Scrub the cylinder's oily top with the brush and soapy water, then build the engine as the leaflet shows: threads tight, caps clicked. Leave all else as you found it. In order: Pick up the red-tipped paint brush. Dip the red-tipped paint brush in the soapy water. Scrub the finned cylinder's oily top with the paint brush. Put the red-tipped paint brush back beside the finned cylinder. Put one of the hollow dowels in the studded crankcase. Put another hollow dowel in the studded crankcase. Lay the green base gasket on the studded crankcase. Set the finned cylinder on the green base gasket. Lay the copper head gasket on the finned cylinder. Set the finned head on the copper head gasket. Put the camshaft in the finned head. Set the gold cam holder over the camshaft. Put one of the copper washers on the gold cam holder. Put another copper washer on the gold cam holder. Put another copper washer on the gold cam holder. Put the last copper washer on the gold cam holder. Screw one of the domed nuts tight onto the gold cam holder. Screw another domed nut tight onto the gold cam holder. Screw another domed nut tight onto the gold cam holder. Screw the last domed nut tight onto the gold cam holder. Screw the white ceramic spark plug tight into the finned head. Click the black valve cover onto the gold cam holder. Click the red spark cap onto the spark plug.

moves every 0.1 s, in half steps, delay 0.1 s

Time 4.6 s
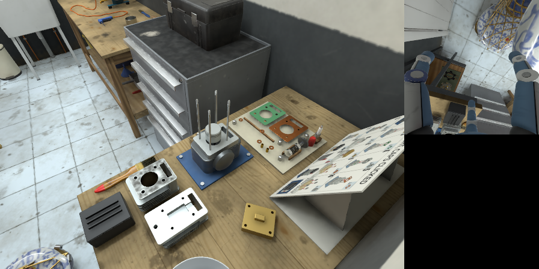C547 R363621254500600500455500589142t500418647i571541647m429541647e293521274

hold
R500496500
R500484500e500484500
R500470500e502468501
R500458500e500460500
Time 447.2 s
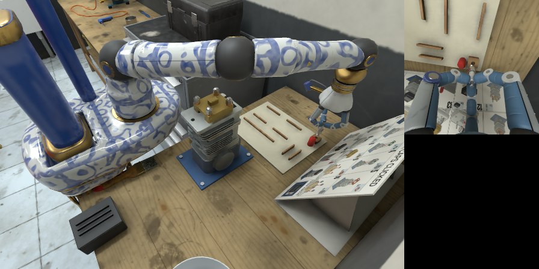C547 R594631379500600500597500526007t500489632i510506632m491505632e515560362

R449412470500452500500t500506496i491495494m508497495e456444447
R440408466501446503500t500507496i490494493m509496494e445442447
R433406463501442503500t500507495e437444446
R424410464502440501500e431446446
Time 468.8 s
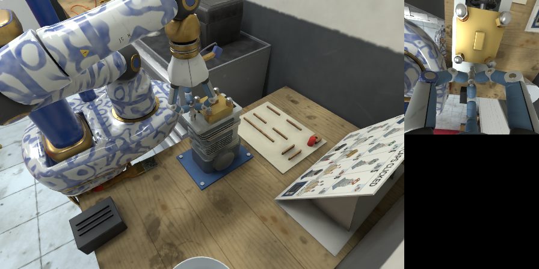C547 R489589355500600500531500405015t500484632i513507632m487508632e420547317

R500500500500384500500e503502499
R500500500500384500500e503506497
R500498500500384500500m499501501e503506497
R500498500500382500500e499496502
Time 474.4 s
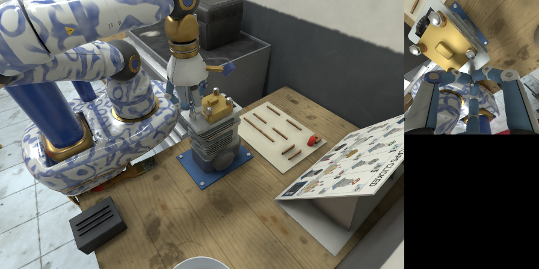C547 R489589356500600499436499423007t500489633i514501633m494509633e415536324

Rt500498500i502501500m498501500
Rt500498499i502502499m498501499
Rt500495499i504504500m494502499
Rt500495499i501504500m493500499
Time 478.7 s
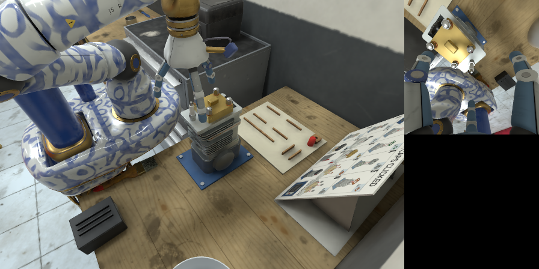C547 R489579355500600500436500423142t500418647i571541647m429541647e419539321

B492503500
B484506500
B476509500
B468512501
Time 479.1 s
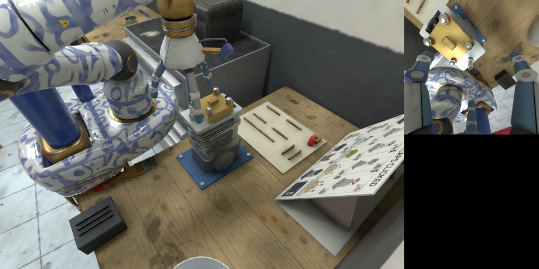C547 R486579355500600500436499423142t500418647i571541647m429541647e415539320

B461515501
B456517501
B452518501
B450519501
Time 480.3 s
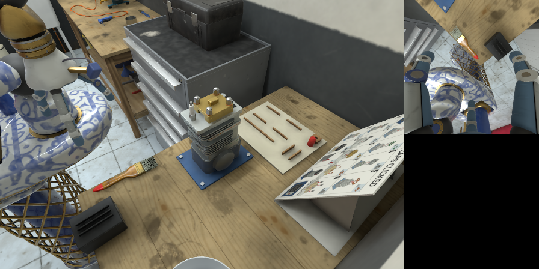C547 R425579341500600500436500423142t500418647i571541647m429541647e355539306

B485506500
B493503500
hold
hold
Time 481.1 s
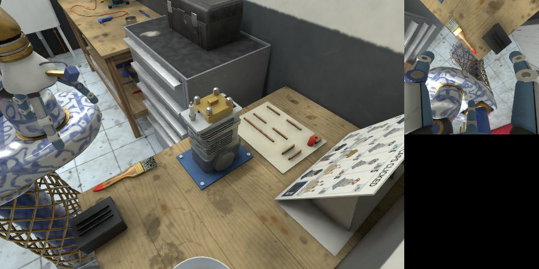C547 R417579339500600500436500423142t500418647i571541647m429541647e347539304

R525532469500504500500t500506502i492495503m508495503e491482512
R535550453500508500500t500523505i470482506m531483506e494474517
R544564440500510500500t500501499i499499499m500500499e507490503
R544578431499512497500t500513502i481489502m519489502e516520485
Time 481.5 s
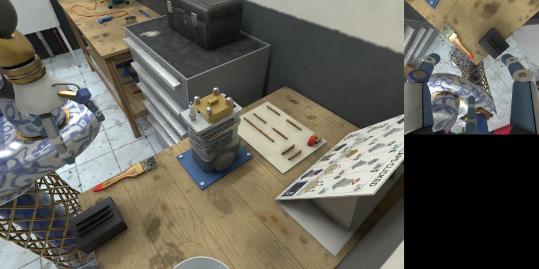C547 R423587331499600500433499426113t500432650i555531651m446531651e347535306

R539590431499514497500t500490496i514508495m486508495e517536477
R525598441499514497500e513542477
R512606453499516497500t500490497e504550478
R500608468499516497500e496548481
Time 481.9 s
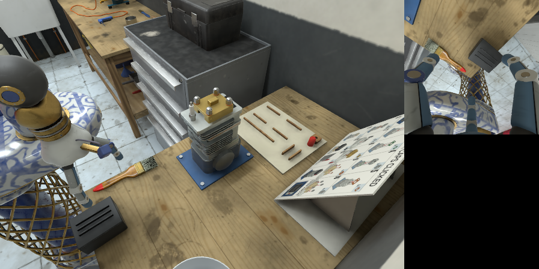C547 R430608317499600501426500433131t500425647i563536648m437536648e351542302

R490602481498512499500e490544486
R488580493498508499500e491534490
R491554496499506497500e493522495
R496528499e494510498
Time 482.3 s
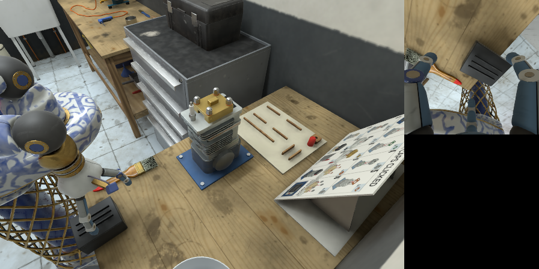C547 R429627313500600500420500440138t500423647i567538647m434538646e350551298

Re498506499
R499500502
hold
R501502498
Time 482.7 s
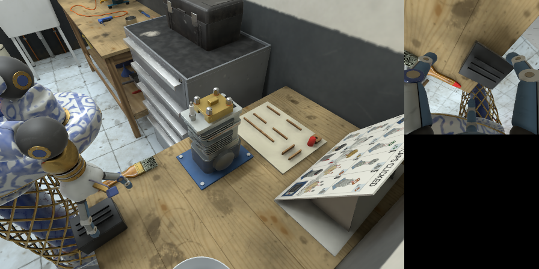C547 R428630313500600500420500440138t500423647i567538647m434538646e349553298

R500514489499502502500
R499530480
R499542485500502500500e503526493
R500548496e505532491
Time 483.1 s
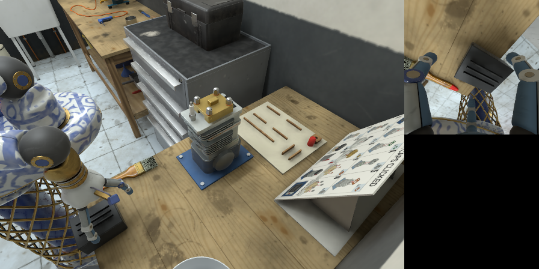C547 R428634310499600500419499441138t500423647i567538647m434538646e350554297

R500542500
R499528502
R497514501
R500504500
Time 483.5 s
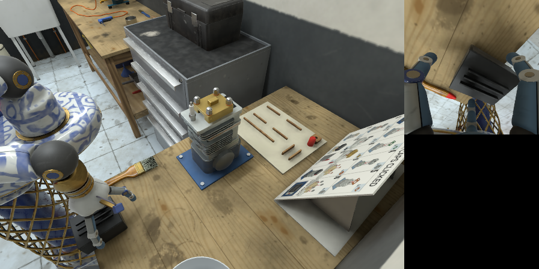C547 R428642310500600500419500442138t500423647i567538647m434538646e351559296

hold
hold
Ri495497500m506497500
Ri484491504m517490504
Ri482490504m518490504
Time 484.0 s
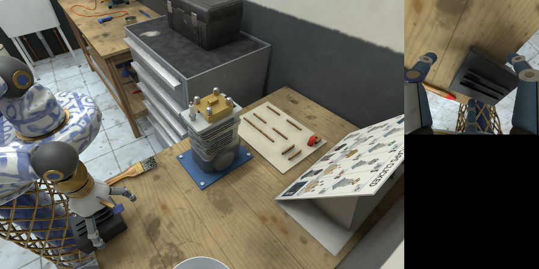C547 R428643310500600500419500442133t500423647i564537647m437536647e351560296

Ri482490502m517490502
Ri482490501m518490501
Ri482491500m518491500
Ri480493500
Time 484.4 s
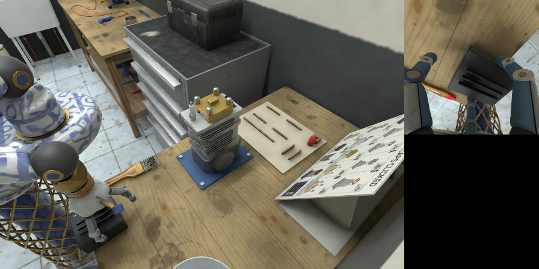C547 R428643310500600500419500442113t500423647i552527650m449527650e351560296

Ri480496500
Rm517497500
Ri481498500
Rm518498500
hold
R500498500
R500486500
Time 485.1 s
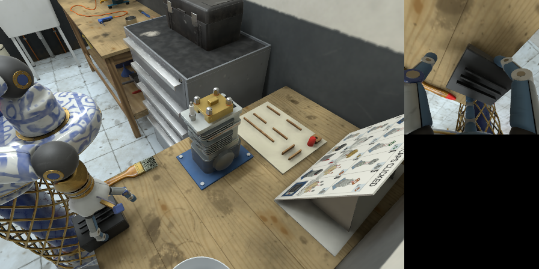C547 R428643310500600500419500442111t500423647i551525650m448524650e351560296

R500468500
R501450503500498500500e495478507
R507432505500492500500e497474507
R515412510500480500500e509460510
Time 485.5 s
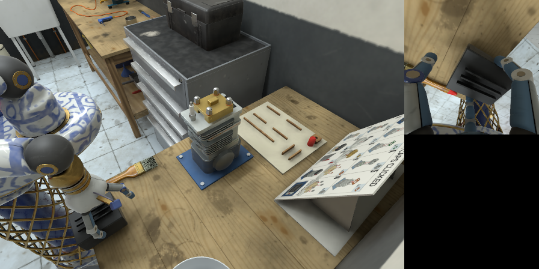C547 R428636310500600500419500441111t500423647i551525650m448524650e350556297

R526398516499468502500e522456509
R536396524499456502500e534460507
R544400532500446500500e547468505
R552406537500438500500e561474504
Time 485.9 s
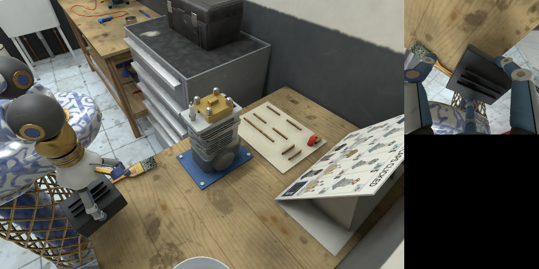C547 R434615314500600499435499424112t500423647i551526650m448524650e354548299

R555410540500432500500e569478505
R557418541500430500500e572480508
R557424541500430500500e576484510
R557432541500428500500e572472519
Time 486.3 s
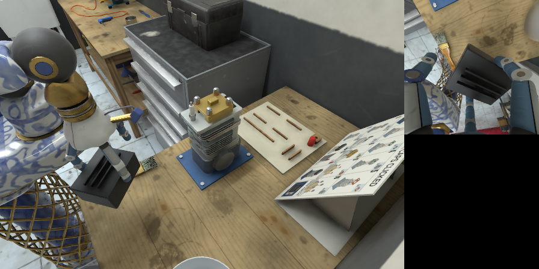C547 R445595323500600500480500402111t500423647i551526650m448524650e368542300

R557438541500428500500e568458530
R557440541498430499500e560450538
R559444542498430499500e558452544
R559450542500428500500e558460544
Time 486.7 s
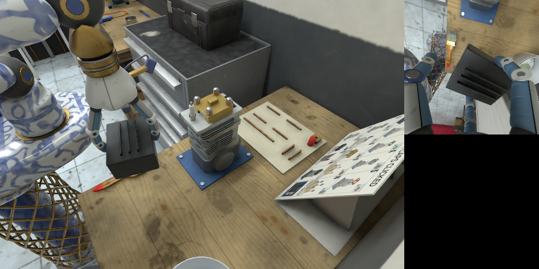C547 R458581332499600499534499406112t500423647i551526650m448524650e383534306

R556452543501428498500e556466545
R557456541499428497500e553468546
R557460541499428497500e556474549
R559464542500430500500e555480551
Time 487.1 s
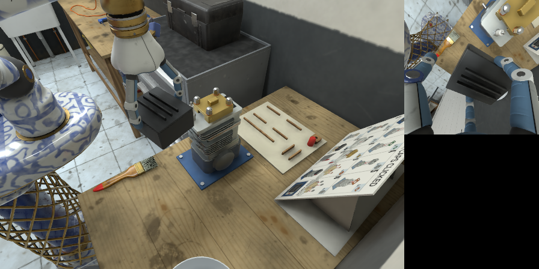C547 R471570341500600499578500438112t500423647i551526650m448524650e396526316

R556468543500430500500e557484554
R556474543499428497500e555488553
R559478542499428497500e553492557
R557486541499428497500e553498557
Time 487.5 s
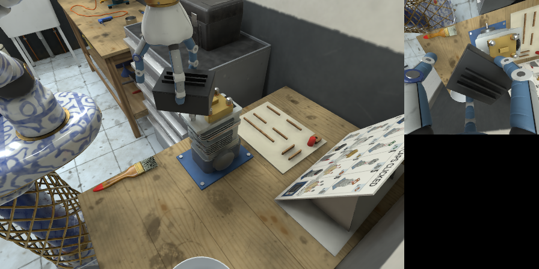C547 R484563351499600499599500488112t500423647i551526650m448524650e409523328

R556498543499430497500e553508552
R553520540498434499500
R547538535498442499500
R528544521501462498500
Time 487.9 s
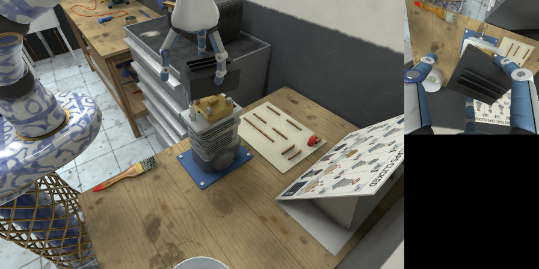C547 R496563360500600499592501540112t500423647i551526650m448524650e422525339

R512536509501484498500
R502518501
hold
hold
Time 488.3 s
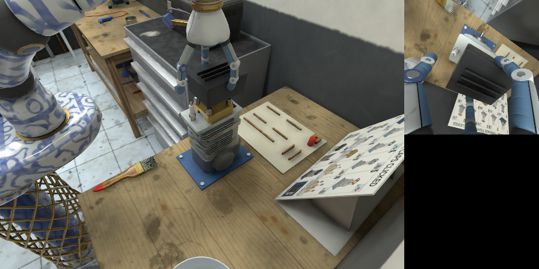C547 R500571363500600499583501556112t500423647i551526650m448524650e425529340

R498498499
R498502499
R499512502501498498500
R499524504503498497500
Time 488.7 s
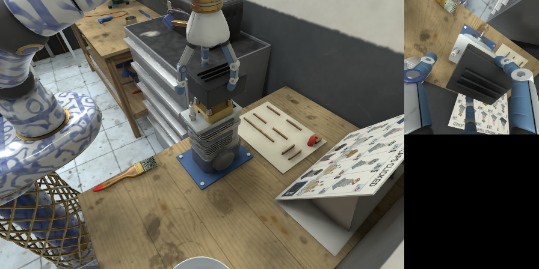C547 R500572363500600499583500555112t500423647i551526650m448524650e425529339

R497532503
R497534501
R500530500e499514485
R500524500e501514485
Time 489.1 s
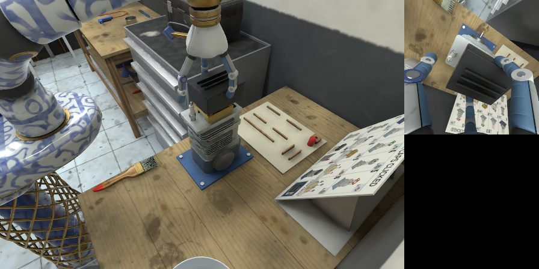C547 R500578364501600500583499556112t500423647i551526650m448524650e424530336

R498522499
R498524499
R500520500
R500512500
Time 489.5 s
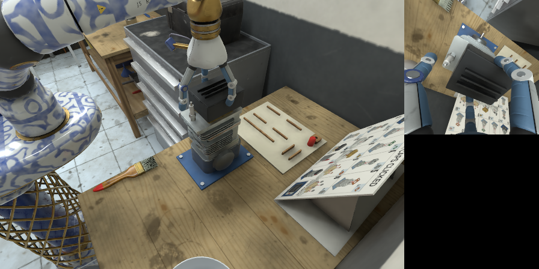C547 R500584363502600500583499556112t500423647i551526650m448524650e424533334

R500506500
hold
hold
Ri508504500m494503500
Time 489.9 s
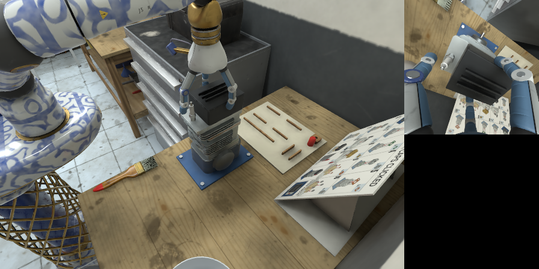C547 R500586363502600500583499556112t500423647i551526650m448524650e424533333

Ri511506499m491505500
Ri513508498m489506499
Ri507505498m494505498
Ri499501498m501503498
Ri498501498m502503498
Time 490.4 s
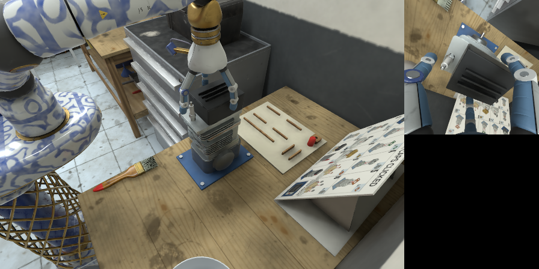C547 R500586363502600500583499556128t500423647i562533649m438530649e424533333

Ri497501499m503502499
Ri497500499m503501499
Rm502500499
Rm501500499
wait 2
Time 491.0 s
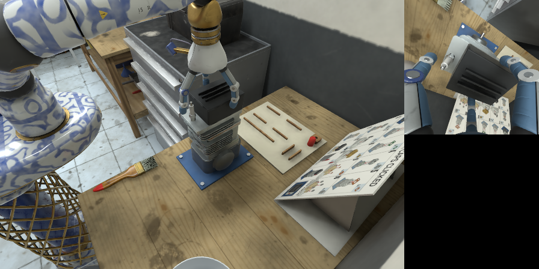C547 R500586363502600500583499556122t500423647i557532647m443532647e424533333

R500484500
R500468500
R499464502
R500466500
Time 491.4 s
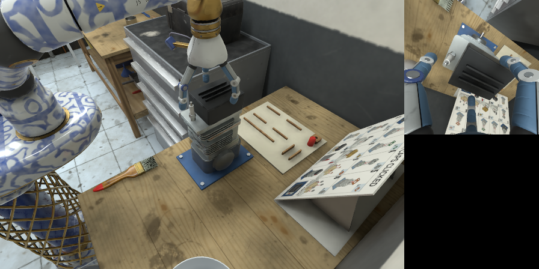C547 R500582363502600500583499556123t500423647i557532647m443532647e424532334

R500480500
R500494500
hold
hold
R501500503500506500500t500507500i499500500m502499500
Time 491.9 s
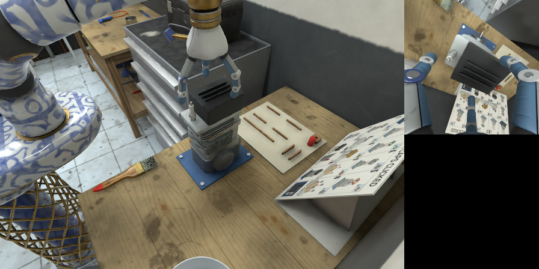C547 R500578363502600500583499556123t500423647i557532647m443532647e424531336

R503500503500514500500t500513500i494497500m507496500
R504500506500518500500t500516500i491495500m510494500
R504502506500518500500t500512500i491495500m510494500e507506505
R505502504500516500500t500508500i491495500m510494500
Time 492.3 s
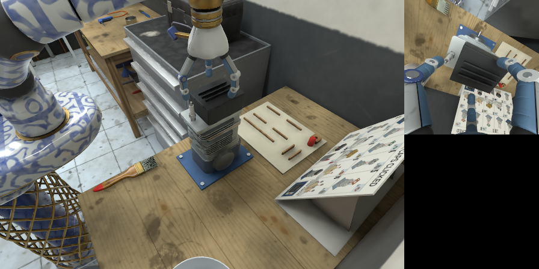C547 R501578364502600500588499547102t500438647i550529647m451528647e424530337

R507502505500516500500t500506500i490494500m511494500
R504500506500518500500t500506500i490494500m505498500
R504500506500518500500t500508500i496498500m505498500
R505500504500516500500t500509500i496498500m503498500
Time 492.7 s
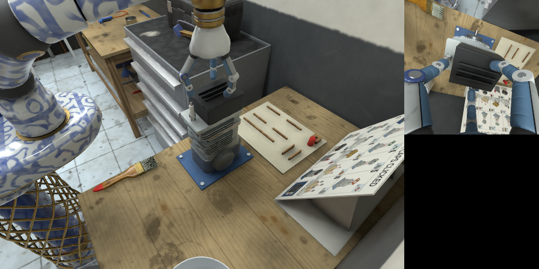C547 R502579366502600500594499534079t500447647i539522647m461523647e426531339

R505502504499516502500t500509500m503498500
R504502506501518503500t500504499i491495498m508496499
R504500506502518501500t500519495i473484490m526485491
R505500504500516500500t500502500i498499500m501499500
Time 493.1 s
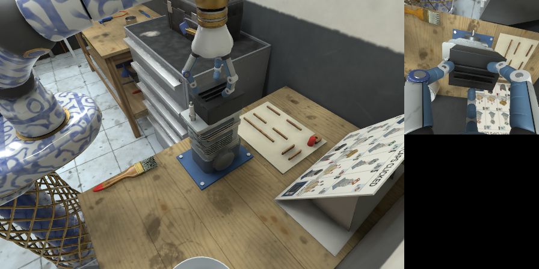C547 R503579367500600500598500521055t500459646i528516645m472517645e427531341

R505500504500516500500t500499501i508505502m492504502
R506502507500516500500
R505502504500516500500
R501506503500510500500
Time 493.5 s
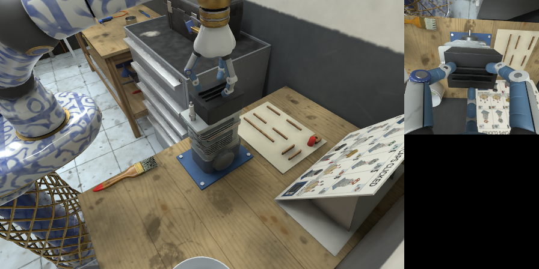C547 R504579368500600500599500510065t500458647i534520647m465520647e428531342

R500510500
R500512500
R500514500
R500514500e502508490
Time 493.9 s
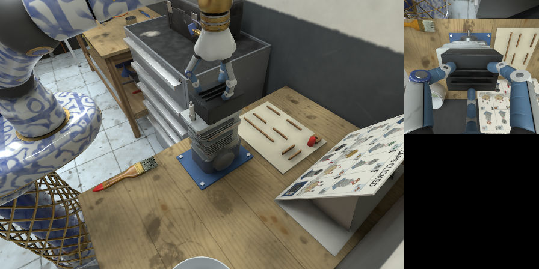C547 R504582368500600500600500507067t500458647i536521647m464520647e428531342

R500516500e502510490
R500522500e501510492
R500526500
R502532501i501499501m500500501
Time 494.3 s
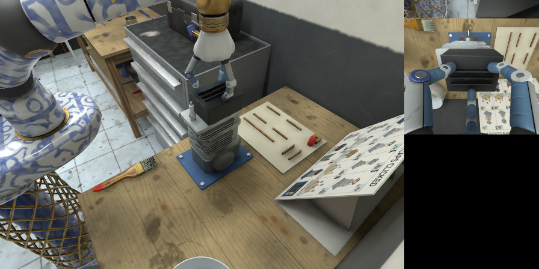C547 R504582368501600500600499507068t500459646i536522646m464521646e428532341

R502536501
Ri501498501
Rt500498501
Rm500498502
Ri501497502
Rt500497502
Ri501496502
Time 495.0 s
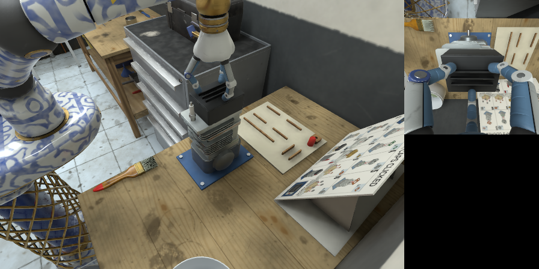C547 R504582368501600500600499507068t500459646i536522646m464522646e428532341

R502534501
R502524501
R502512501i502496502m499498502
R502500501t500497501i502496501
R500486500t500497501
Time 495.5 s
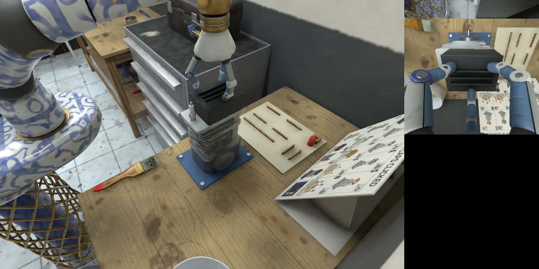C547 R504582368501600500600499507068t500457647i536521647m464521647e428532341

R500472500t500500499
R500466500t500502499i499502499m501500499
R500478500m501501499
hold
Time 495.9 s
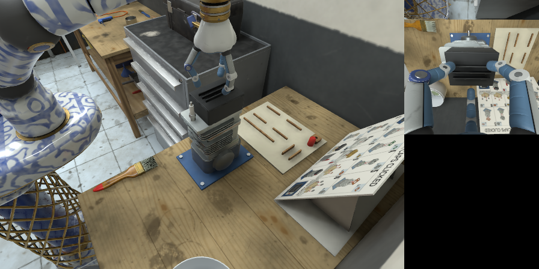C547 R504576368500600500600500507068t500457647i537519647m463520647e428530343

Ri500501500
Ri500501500
R500498500
R500486500
R500476500
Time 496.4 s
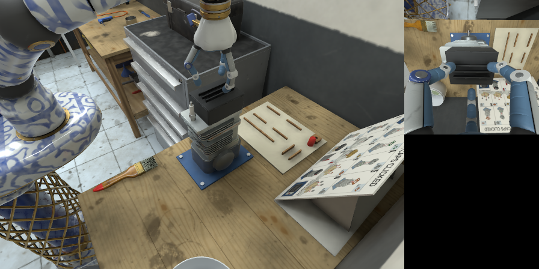C547 R504575368500600500600500507068t500458647i536521647m464521647e428530344

R500482500
hold
hold
R500500500
hold
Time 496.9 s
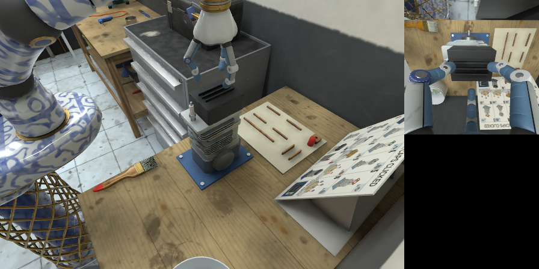C547 R504572368500600500600500507068t500458647i536521647m464521647e428529345

B503499500
B509497500
B515495500
B520493500
B525491499
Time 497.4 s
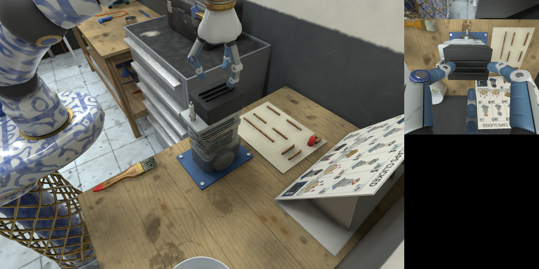C547 R508572369500600500600500507068t500458647i536521647m464521647e432529346

B530489499
B534487499
B538486500
B541486500
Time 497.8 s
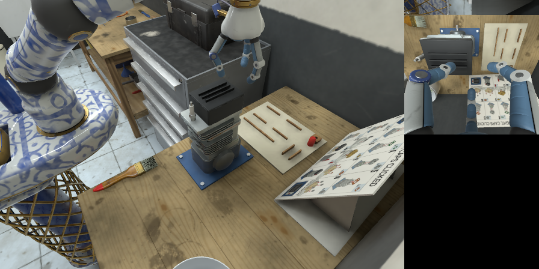C547 R521572372500600500600500507068t500458647i536521647m464521647e445529350

B542485499
B543485499
B544484499
B544484499
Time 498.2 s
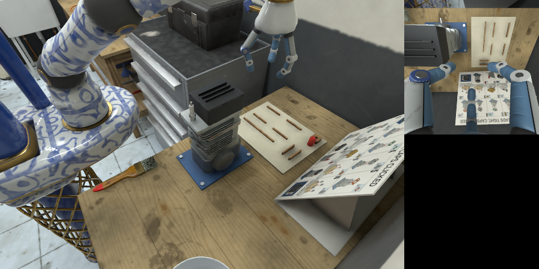C547 R540572376500600500600500507068t500458647i536521647m464521647e464529354

B542485499
B539486500
B536487500
B533489499
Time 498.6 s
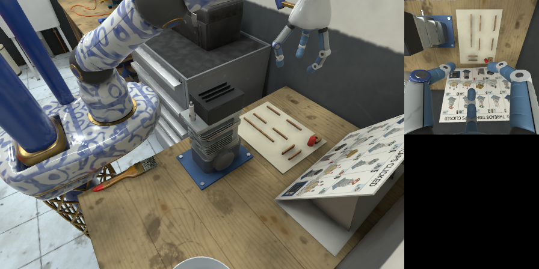C547 R559572381500600500600500507068t500458647i536521647m464521647e483529359

B529490499
B524491500
B518493500
B512496500
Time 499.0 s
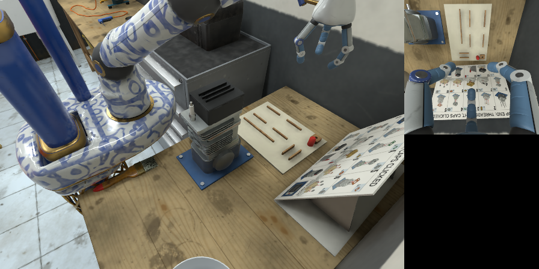C547 R573572384500600500600500506068t500458647i536521647m464521647e496529362

B507498500
hold
hold
hold
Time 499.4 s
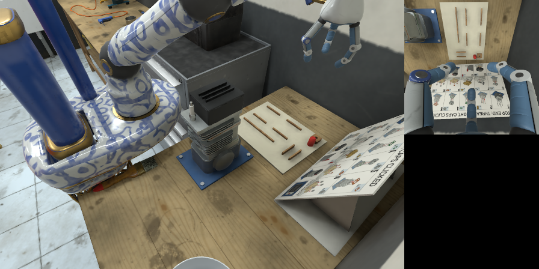C547 R576572385500600500600500506068t500458647i536521647m464521647e500529363

hold
hold
R506524496500492500500t500506500i495497500m505497500
R512552492500484500500t500511500i490494500m510494500
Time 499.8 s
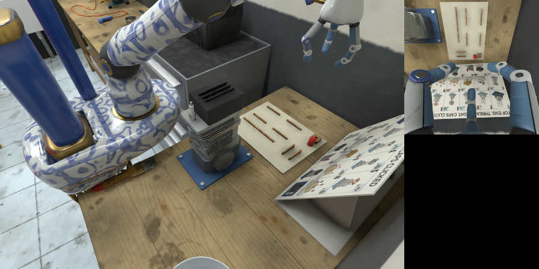C547 R576573385500600500600500507068t500458647i536521647m464521647e500529363

R518580486500478500500t500512500i489494500m511494500
R522598483500472500500t500512500i489494500m511494500e516546474
R524610481500468500500t500503499i498499499m502499499e518556475
R525614480501466498500t500513495i484491493m516490493e519558477
